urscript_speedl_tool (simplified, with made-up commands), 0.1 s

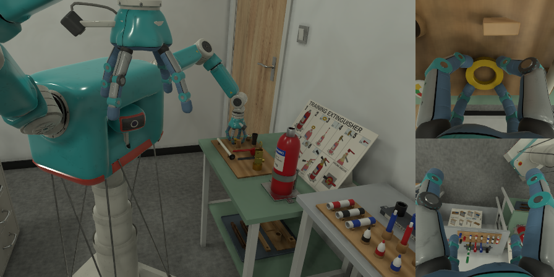R -91 145 454, 0 100 0, 39 0 92, 126, tips 0 -73 123, 72 0 123, 0 72 123, -72 0 123. L 170 661 1427, 0 100 1, -48 1 -88, 46, tips 0 29 123, 30 0 123, 0 -30 123, -30 0 123. Base. Camera 683, 2 42 91, 100 -4 0

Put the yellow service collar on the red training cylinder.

right: speedl(in_tool([0.000, 0.000, 0.000, 0.00, 0.00, 0.00]), a=5)
right: rq_move(0)
right: set_thumb([0.000, 0.000, 0.000])
right: set_index([0.000, 0.000, 0.000])
right: set_middle([0.000, 0.000, 0.000])
right: set_ring([0.000, 0.000, 0.000])
left: speedl(in_tool([-0.003, -0.001, -0.100, 0.00, 0.00, 0.00]), a=5)
left: rq_move(194)
left: set_thumb([0.000, -0.009, -0.003])
left: set_index([-0.014, 0.000, -0.003])
left: set_middle([0.000, 0.000, 0.000])
left: set_ring([0.000, 0.000, 0.000])
set_base([0.000, 0.000, 0.00])
